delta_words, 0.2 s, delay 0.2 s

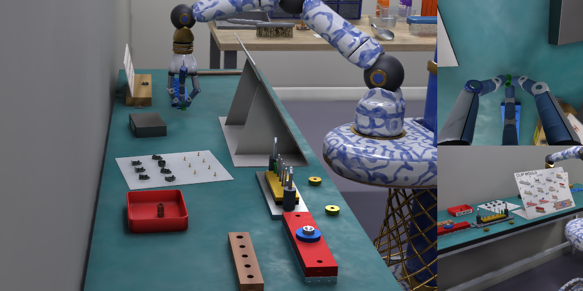R -96 578 2003, -1 100 0, -90 -1 43, 8, tips 0 -16 147, 8 5 147, -9 5 148. Base. Camera 623, 1 34 94, 100 -2 0

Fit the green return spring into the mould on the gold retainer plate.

R up 68 tipaway 0 close 8t500511495i496493497m504493497 B500500500
